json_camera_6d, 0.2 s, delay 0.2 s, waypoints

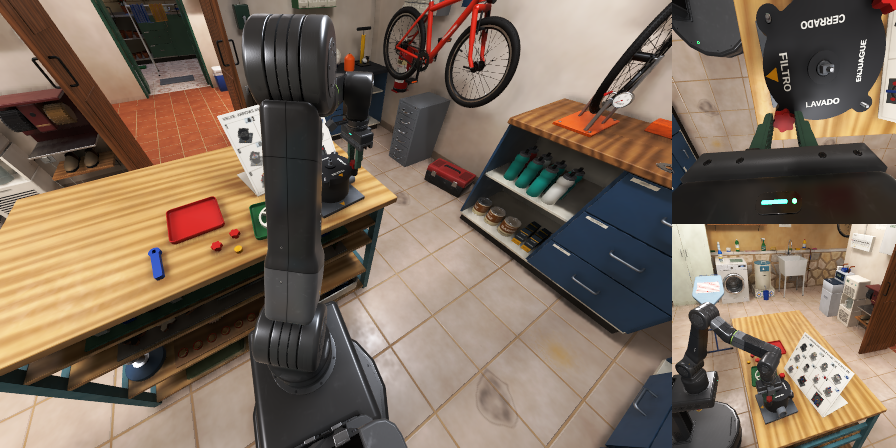R 63 -211 763, 0 67 74, -52 -64 57, 30. Base. Camera 586, 0 -67 -74
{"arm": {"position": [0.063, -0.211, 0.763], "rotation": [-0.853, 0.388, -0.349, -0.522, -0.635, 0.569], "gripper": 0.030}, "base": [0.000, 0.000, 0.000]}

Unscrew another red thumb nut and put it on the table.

{"arm": {"position": [0.063, -0.210, 0.763], "rotation": [-0.500, 0.642, -0.581, -0.866, -0.373, 0.333], "gripper": 0.020}, "base": [0.000, 0.000, 0.000]}
